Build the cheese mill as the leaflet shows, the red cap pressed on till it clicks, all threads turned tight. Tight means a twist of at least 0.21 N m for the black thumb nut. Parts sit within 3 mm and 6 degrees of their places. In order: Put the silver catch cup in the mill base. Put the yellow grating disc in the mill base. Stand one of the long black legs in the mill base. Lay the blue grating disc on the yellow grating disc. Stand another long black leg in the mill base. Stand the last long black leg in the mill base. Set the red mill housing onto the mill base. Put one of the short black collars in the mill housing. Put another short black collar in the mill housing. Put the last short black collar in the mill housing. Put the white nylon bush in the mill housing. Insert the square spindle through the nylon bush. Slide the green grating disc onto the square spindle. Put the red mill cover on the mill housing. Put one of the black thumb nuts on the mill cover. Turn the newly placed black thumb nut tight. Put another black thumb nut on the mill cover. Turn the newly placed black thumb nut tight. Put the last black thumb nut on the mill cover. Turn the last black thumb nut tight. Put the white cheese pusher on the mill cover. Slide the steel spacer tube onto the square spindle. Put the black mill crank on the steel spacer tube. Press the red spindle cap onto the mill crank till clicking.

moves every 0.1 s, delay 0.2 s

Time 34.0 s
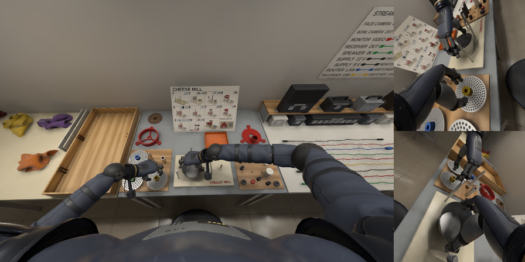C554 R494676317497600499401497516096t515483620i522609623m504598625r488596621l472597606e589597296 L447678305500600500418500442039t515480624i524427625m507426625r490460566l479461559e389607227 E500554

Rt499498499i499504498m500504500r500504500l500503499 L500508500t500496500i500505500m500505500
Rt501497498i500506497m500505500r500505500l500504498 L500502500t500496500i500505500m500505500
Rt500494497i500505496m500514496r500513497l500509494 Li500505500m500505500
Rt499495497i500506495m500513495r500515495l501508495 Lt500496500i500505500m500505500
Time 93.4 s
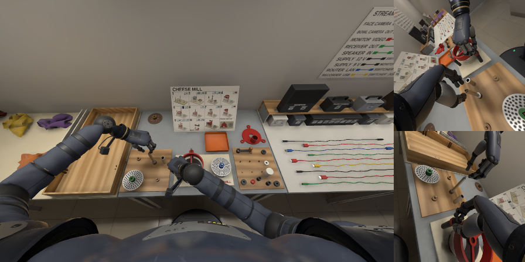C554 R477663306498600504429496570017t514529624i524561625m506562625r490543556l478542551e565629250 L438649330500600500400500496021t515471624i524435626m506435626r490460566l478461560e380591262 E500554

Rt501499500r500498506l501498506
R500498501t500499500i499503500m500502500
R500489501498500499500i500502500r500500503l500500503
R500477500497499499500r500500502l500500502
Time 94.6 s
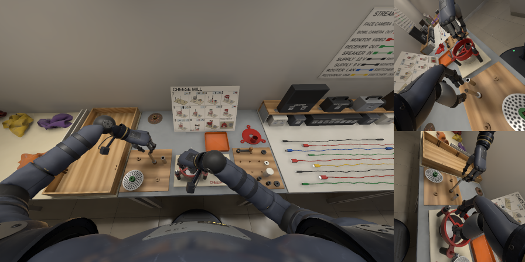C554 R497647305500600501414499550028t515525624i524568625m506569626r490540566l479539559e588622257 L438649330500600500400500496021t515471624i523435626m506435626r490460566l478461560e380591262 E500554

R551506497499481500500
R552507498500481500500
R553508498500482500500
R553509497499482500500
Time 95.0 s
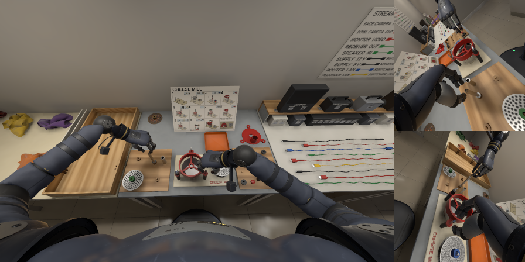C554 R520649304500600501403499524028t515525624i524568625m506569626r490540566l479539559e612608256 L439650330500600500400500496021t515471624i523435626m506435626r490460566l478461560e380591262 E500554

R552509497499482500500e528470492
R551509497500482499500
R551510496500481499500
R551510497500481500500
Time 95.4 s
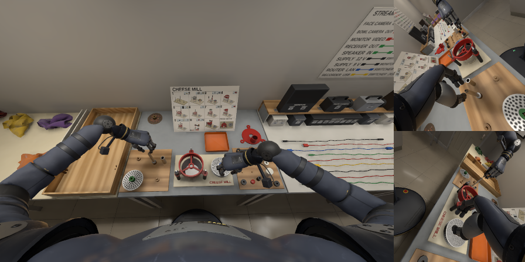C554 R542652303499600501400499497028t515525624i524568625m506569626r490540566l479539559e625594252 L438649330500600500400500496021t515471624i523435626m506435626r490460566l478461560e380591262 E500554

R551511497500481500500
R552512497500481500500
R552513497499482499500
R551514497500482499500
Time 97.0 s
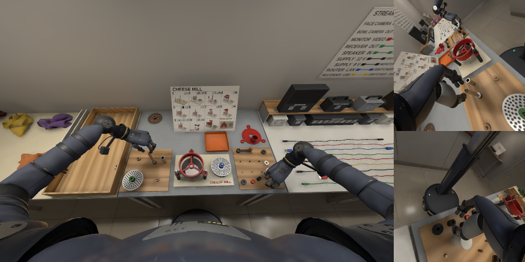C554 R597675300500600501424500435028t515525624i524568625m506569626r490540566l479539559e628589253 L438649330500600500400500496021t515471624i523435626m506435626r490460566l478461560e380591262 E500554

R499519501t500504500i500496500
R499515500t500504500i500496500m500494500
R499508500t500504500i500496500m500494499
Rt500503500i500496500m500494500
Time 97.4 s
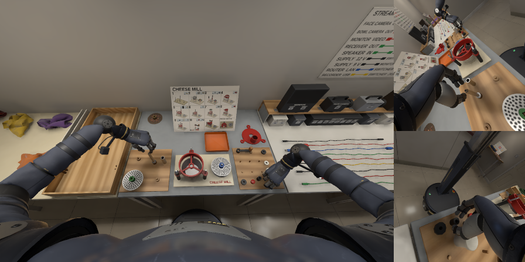C554 R597682300500600500424500435022t515528624i524565625m506564626r490540566l479539559e625594254 L438649330500600500400500496021t515471624i523435626m506435626r490460566l478461560e380591262 E500554

R501500500t500503500i500496500m500495500
Rt500504500i500495500m500495500
R500500500t500499500i500495500m500500499
Rt500503499i500499499m500498499
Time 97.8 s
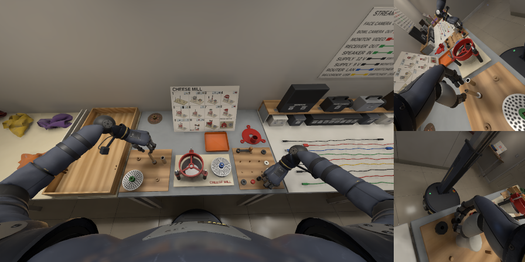C554 R597683300500600501424500435014t515531624i524561625m506558626r490540566l479539559e625594254 L438649330500600500400500496021t515471624i523435626m506435626r490460566l478461560e380591262 E500554

Rt501509498i499498499m500496498r500500499l500500499
Rt501512497i499498499m500495498r500500497l500500497
Ri499496499l501500497
Ri499495498m500494498r500500497
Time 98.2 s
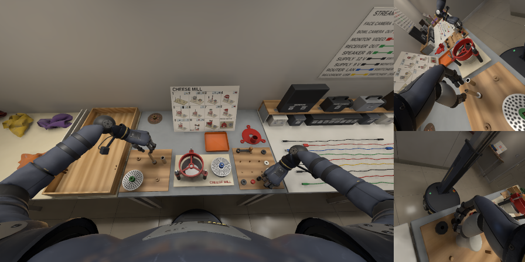C554 R597683300500600501424500435012t515532624i524560625m506557625r490540565l479539559e625594254 L438649330500600500400500496021t515471624i523435626m506435626r490460566l478461560e380591262 E500554

Rr500500497l501501498
Rl500500498
Rr500500497l500500498
Ri499495499r500500497l500500498
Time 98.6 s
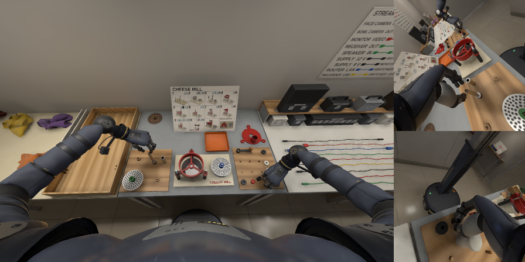C554 R597683300500600501424500435011t515532624i524560625m506557625r490540561l479540555e625594254 L438649330500600500400500496021t515471624i523435626m506435626r490460566l478461560e380591262 E500554

hold
R500498500r500501498l500501498
R500489500
R499479500500501500500
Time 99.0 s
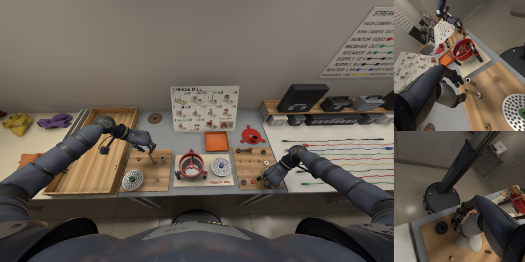C554 R597683300500600501424500435011t515532624i524560625m507557625r490540558l479540553e625594254 L438649330500600500400500496021t515471624i523435626m506435626r490460566l478461560e380591262 E500554

R493467502500502500500r499501499l500501499
R485458505500504500500
R476458509500506500500
R467463512499508500500t501511497m499494497r500501499l500501499
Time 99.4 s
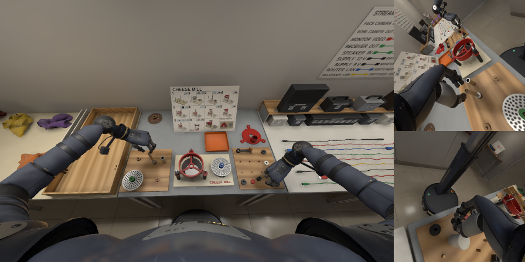C554 R594670301500600501422501437011t515532624i524560625m507557625r490541557l478541552e629587252 L438649330500600500400500496021t515471624i523435626m506435626r490460566l478461560e380591262 E500554

R461469514499509501500t501513496i499494498m499493497
R458474516500510501500r500502499
R456479517500511500500e492508514
R454482517500511500500t500513496i499493498
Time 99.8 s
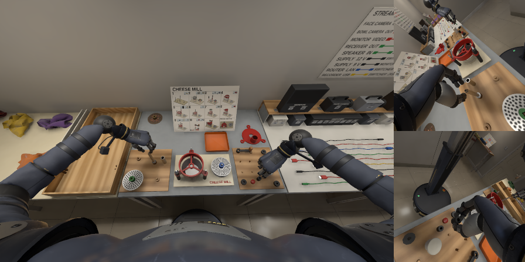C554 R578656307500600501414500448011t515533624i524560625m506557625r490542556l478542551e629587255 L438649330500600500400500496021t515471624i523435626m506435626r490460566l478461560e380591262 E500554

R453485517500512501500t500509498i499495499m500495498
R452488518500512501500
R452490518500512500500
R452491518500512500500t500510497i499496498
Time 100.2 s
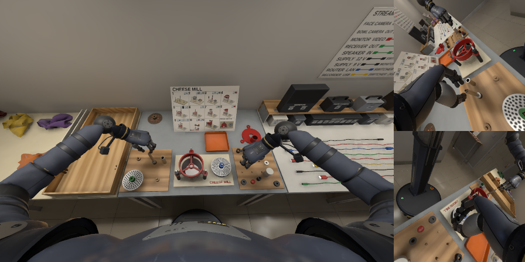C554 R557649315500600500407500464011t515532624i524560626m506557625r490543556l478542551e622593263 L438649330500600500400500496021t515471624i523435626m506435626r490460566l478461560e380591262 E500554

R451493518501512501500
R451494518501512501500
R452496518500512500500t500512496i499494498m500494497
R452497518500512500500t500513496m500493497
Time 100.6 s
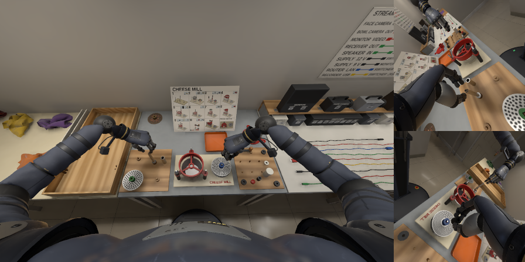C554 R533645324500600500401500484011t515532624i524560625m506557625r490543556l478542551e611601272 L438649330500600500400500496021t515471624i523435626m506435626r490460566l478461560e380591262 E500554

R451498518501512501500i499493498m500492496
R451500518501512501500t500513496
R451501518500512500500
R452503517500511500500
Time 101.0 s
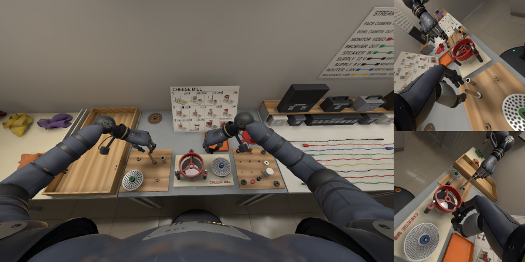C554 R512645331500600500400500502010t515533624i524559625m506557625r490543556l478542551e596607281 L438649330500600500400500496021t515471624i523435626m506435626r490460566l478461560e380591262 E500554

R458505515501510500500
R466507513501509500500
R480507508502505501500
R493507502504502502500
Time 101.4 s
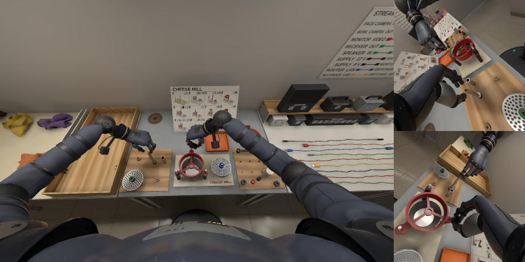C554 R496647337500600500401500515010t515533624i524559625m506557625r490543556l478542551e581610287 L439649330500600500400500496021t515471624i523435626m506435626r490460566l478461560e380591262 E500554

hold
L501499499
R501500500
hold
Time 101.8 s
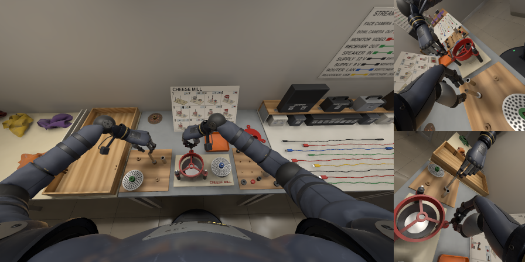C554 R494649338498600503401498517010t515533624i524559625m506557625r490543556l478542551e580611286 L438649330500600500400500496021t515471624i523435626m506435626r490460566l478461560e380591262 E500554

R500501500
R500505499
R501509499500499500500
R501510500
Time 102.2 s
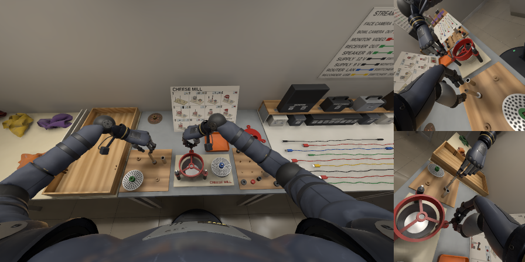C554 R494650338498600503401498517010t515533624i524559625m506557625r490543556l478542551e580611286 L439649329500600500400500496021t515471624i523435626m506435626r490460566l478461560e380591262 E500554

R500509500
hold
hold
hold
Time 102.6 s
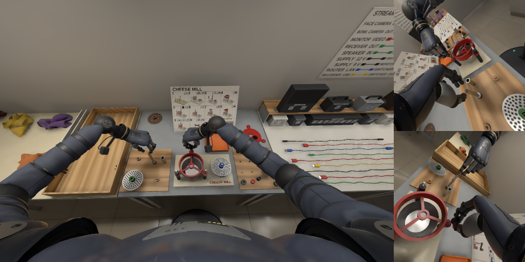C554 R494654338498600503401498516010t515533624i524559625m506557625r490543556l478542551e579612285 L438649329500600500400500496021t515471624i523435626m506435626r490460566l478461560e380591262 E500554

hold
R500507500
R499514500
R499517500
R500517500t500510497i499496499m500495498
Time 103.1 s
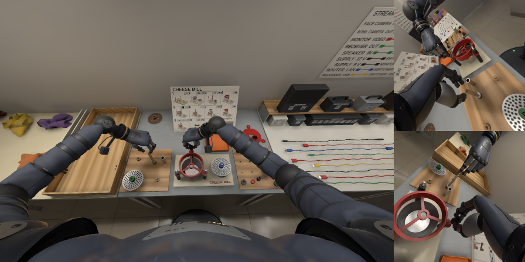C554 R494655338498600503401498516010t515532624i524559625m506557625r490543556l478542551e579613285 L438649330500600500400500496021t515471624i523435626m506435626r490460566l478461560e380591262 E500554

R500512500t500503499i500499499m500498499
R500508500t500499500i500501500m500501500
R500504499t500498500i500502500m500502500
R500502499t500497500i500503500m500503500
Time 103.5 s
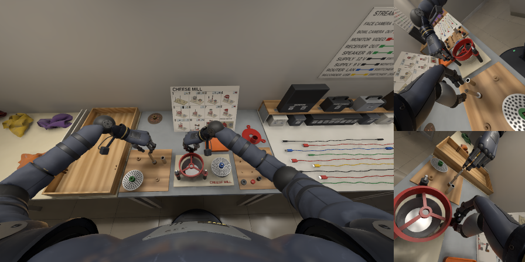C554 R494661338498600503401498516012t515531624i524560625m507557625r490543556l478542551e578614283 L438649329500600500400500496021t515471624i523435626m506435626r490460566l478461560e380591262 E500554

Rt500496500i500504500m500504500
Rt500495500i500505500m500509500r500498503l500498504
Rt500498500m500507500r500496505l500499503
Ri499503500r500499505l501498506
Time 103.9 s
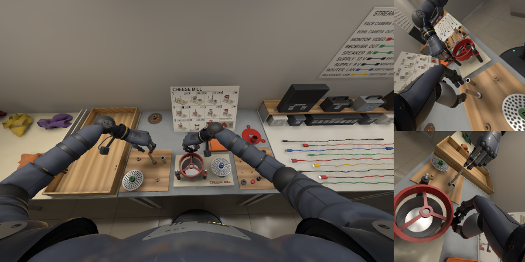C554 R494662338498600503401498516020t515528624i524564625m507561625r490543556l478542551e578614283 L438649329500600500400500496021t515471624i523435626m506435626r490460566l478461560e380591262 E500554

R501498500t500499500i499502500m500502500r500499503
R501489500499500499500t500499500r500500502l500500503
R501478500498500499500r500500502l500500502
R505468499498497499500r500500502l500499502
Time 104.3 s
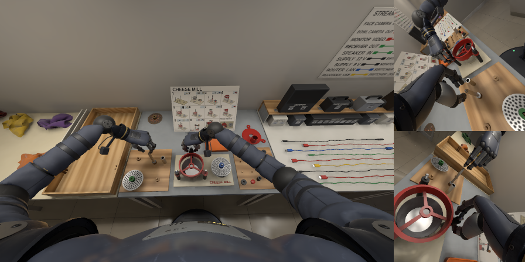C554 R494662338499600503401498516027t515526624i524568625m507567625r490541561l479540557e578613284 L438649329500600500400500496021t515471624i523435626m506435626r490460566l478461560e380591262 E500554

R512465496498494499500r500500502l501499502
R522476493499488500500r500500502
R531491490500484500500r500500502
R534500488500482500500r500500502
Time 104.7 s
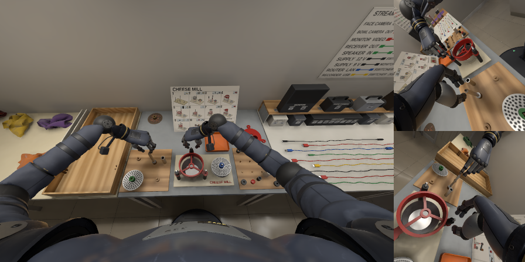C554 R497648337500600501400500509028t515525624i523568625m507568625r490540564l479539559e584609287 L439649329500600500400500496021t515471624i523435626m506435626r490460566l478461560e380591262 E500554

R534503488499481500500
R534504488499481500500
R534504488500481500500
R534505488500481499500
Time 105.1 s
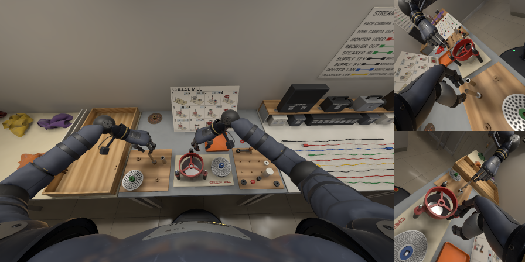C554 R512648332499600501402500482028t515525624i523568625m507568625r490540566l479539559e593606285 L438649330500600500400500496021t515471624i523435626m506435626r490460566l478461560e380591262 E500554

R534506488499482499500
R534507488499482499500
R534508488500482500500
R534508489500481500500
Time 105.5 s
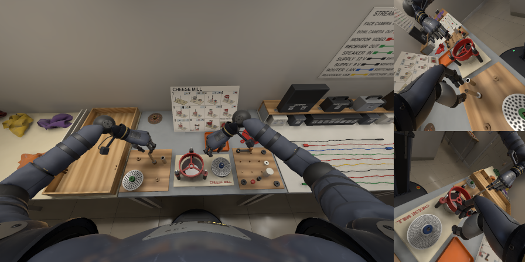C554 R527650327500600501411500455028t515525624i523568625m507568625r490540566l479539559e601602283 L438649329500600500400500496021t515471624i523435626m506435626r490460566l478461560e380591262 E500554

R534508488499481499500
R534509488499482499500
R534509489500482500500
R534510488500481500500
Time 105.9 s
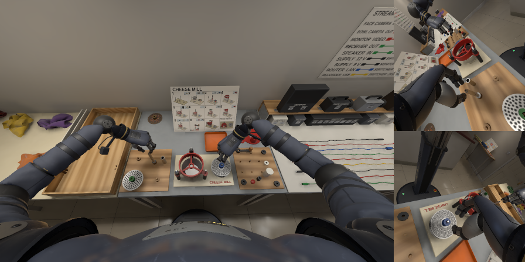C554 R544655321500600501429500429028t515525624i523568625m507568625r490540566l479539559e607599280 L438649329500600500400500496021t515471624i523435626m506435626r490460566l478461560e380591262 E500554

R534510488500481499500
R534511488500482499500
R534511489500482499500
R533513488499481500500
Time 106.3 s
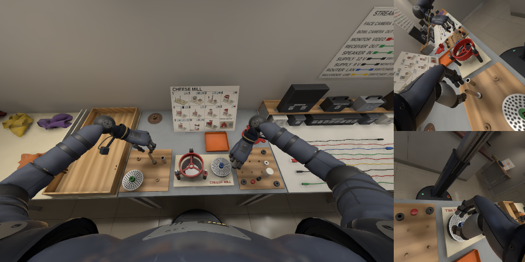C554 R557658316499600501449501414028t515525624i523568625m507568625r490540566l479539559e612596277 L438649329500600500400500496021t515471624i523435626m506435626r490460566l478461560e380591262 E500554

R533513488500482500500
R534515488500482499500
R534516489500482499500
R531519489500483499500
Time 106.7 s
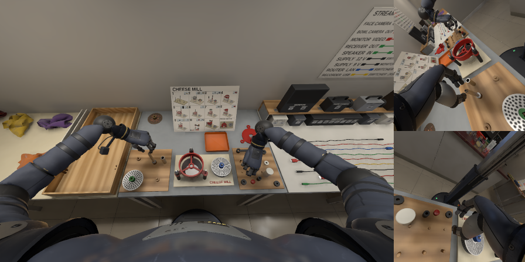C554 R572664311499600501474501403028t515525624i523568625m507568625r490540566l479539559e616594274 L438649329500600500400500496021t515471624i523435626m506435626r490460566l478461560e380591262 E500554

R526520491500485500500
R518519493500490500500
R510515496500495500500
R504509499500498499500
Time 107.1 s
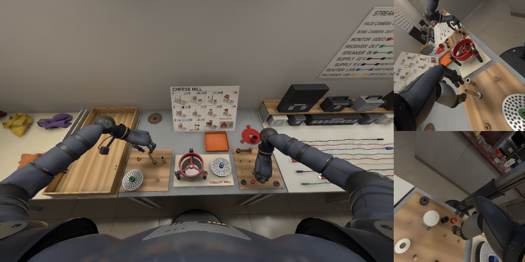C554 R584672307499600500498500400028t515525624i523568625m507568625r490540566l479539559e618593271 L438649330500600500400500496021t515471624i523435626m506435626r490460566l478461560e380591262 E500554

hold
hold
hold
R500509500
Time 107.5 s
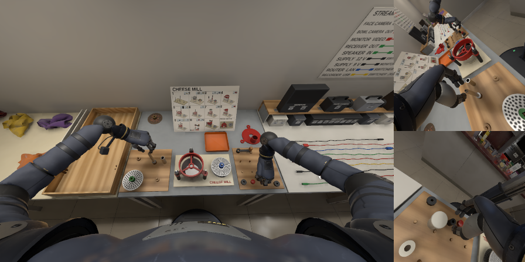C554 R586676306500600500501500400028t515525624i523568625m507568625r490540566l479539559e617594271 L438649329500600500400500496021t515471624i523435626m506435626r490460566l478461560e380591262 E500554

R501517500t500504500i500496500m500496500
R500518500500499500500t500505500m500495500
R500514500t500505500i500496500m500495500
R500508499t500504500i500495500m500495500
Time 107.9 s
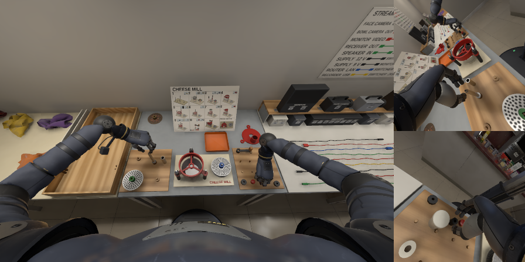C554 R586680307500600500501500400024t515527624i523566625m507566625r490540566l479539559e615596272 L438649330500600500400500496021t515471624i523435626m506435626r490460566l478461560e380591262 E500554

Rt500504500m500495500
R500500500t500504500i500495500m500495500
Rt500501500i500499500m500499500
Rt500506498i500498499m500498498r500500499
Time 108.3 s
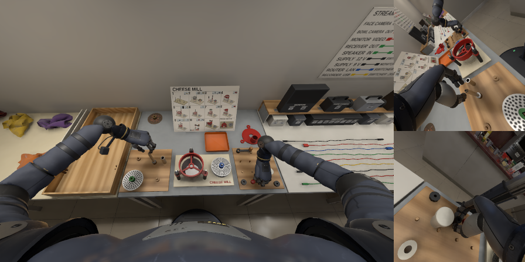C554 R586683306500600500502500400015t515531625i524561626m507560626r490540566l479539559e614597272 L438649329500600500400500496021t515471624i523435626m506435626r490460566l478461560e380591262 E500554

Rt501511496i499496498m499495497r500500497l500500498
R500498500t501515495i499493498m499493497l501500497
R499488500t501513496i499493498r500500497
R496477500500501500500r500500497l501501497
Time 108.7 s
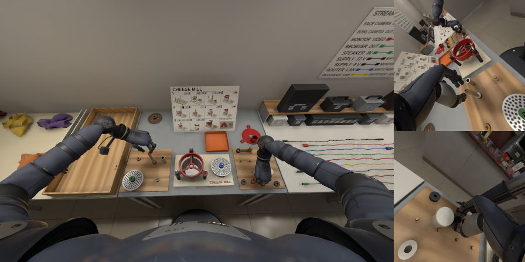C554 R586683307500600500502500400012t515533624i524561625m506560625r490540564l479539558e614597272 L438649329500600500400500496021t515471624i523435626m506435626r490460566l478461560e380591262 E500554

R486467499500502500500
R474461500500504500500r500500497l500500498
R463462501500505501500r500500497l500500498
R457466501499506501500e493499512
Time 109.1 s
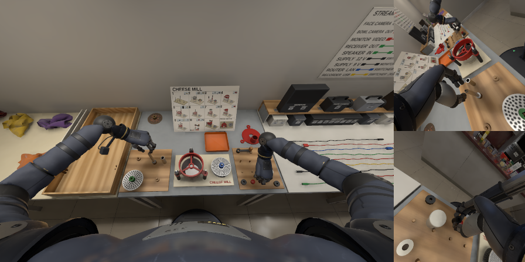C554 R582672306500600501500501400011t516534624i524560625m506559625r490540561l479540555e617594272 L438649329500600500400500496021t515471624i523435626m506435626r490460566l478461560e380591262 E500554

R453471501499507500500r500501497l500501498e489499518
R450475501500507500500e486499521
R449478500500507500500e482504520
R448480500500507500500t500512496r499501499l500501499e478507520
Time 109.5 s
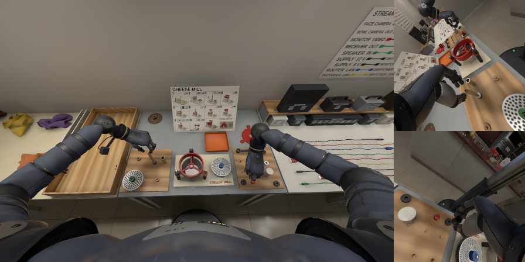C554 R563658307500600501490501400011t516534624i524560625m506559625r490541558l479540553e613593279 L438649330500600500400500496021t515471624i523435626m506435626r490460566l478461560e380591262 E500554

R448482500500507501500e476502524
R447484501500507501500e474502524
R446487501500507501500i498493497r500502499e469506521
R447490501499507500500
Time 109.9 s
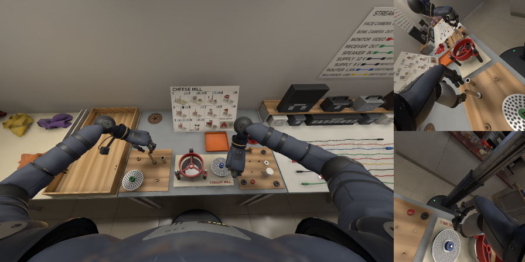C554 R540649307500600501480501402011t516534624i524560625m506559625r490542557l478541551e603595289 L438649329500600500400500496021t515471624i523435626m506435626r490460566l478461560e380591262 E500554

R451494501500507500500
R458500500500506501500t499507498i499495499m500496498
R473507500500504501500t499508498
R487511500t499507498
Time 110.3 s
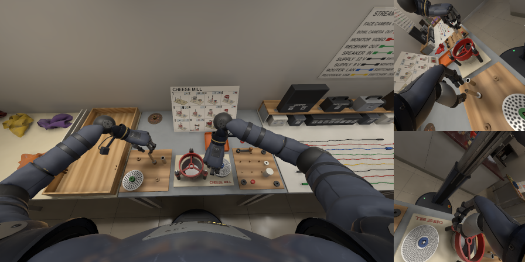C554 R518646307500600500470501405011t516534624i523560625m506559625r490543556l478541551e588599295 L438650329500600500400500496021t515471624i523435626m506435626r490460566l478461560e380591262 E500554

Rt499508498
R500502500
hold
hold
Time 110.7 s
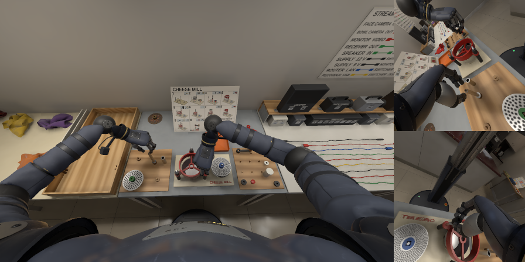C554 R512649307500600500468500405012t515533624i523560625m506559625r490543556l478541551e585601295 L438649329500600500400500496021t515471624i523435626m506435626r490460566l478461560e380591262 E500554

R501501501499501500500
R502503502497501500500
R502506502497500500500
R501507502498500500500
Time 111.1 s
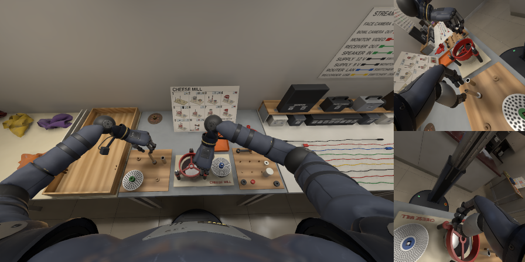C554 R513650307500600499467499406012t515533624i523560625m506559625r490543556l478541551e585601295 L438649329500600500400500496021t515471624i523435626m506435626r490460566l478461560e380591262 E500554

R500507501
R500507500
hold
hold
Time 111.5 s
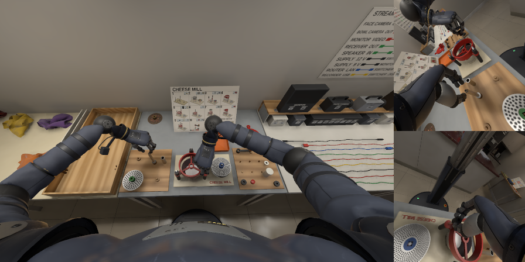C554 R513652308500600496467496406012t515533624i523560625m506559625r490543556l478541551e584602295 L438649329500600500400500496021t515471624i523435626m506435626r490460566l478461560e380591262 E500554

R500500500
hold
R500502500
R500508500
